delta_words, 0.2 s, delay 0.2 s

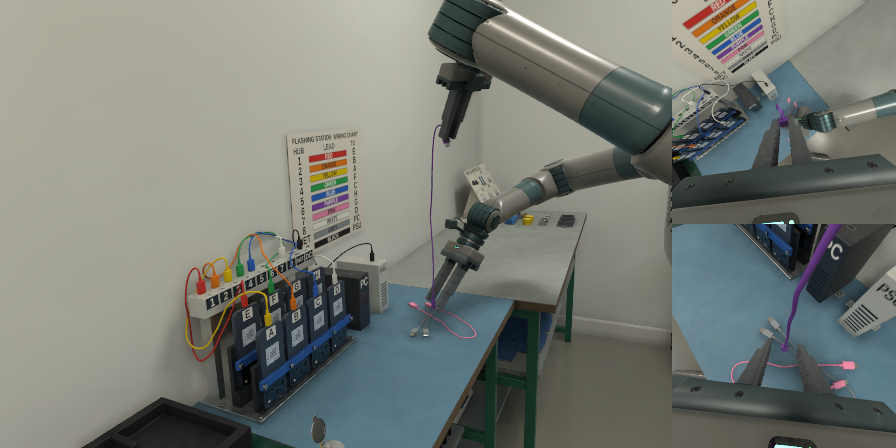R 243 493 1252, -55 82 -19, -27 5 96, 46. L 272 51 1225, -21 91 36, 86 0 51, 16. Base. Camera 566, -1 21 98, 100 5 0

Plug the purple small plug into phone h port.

R left 2 down 1 ccw 1 tipleft 1 close 36 L right 0 close 16 B500500500
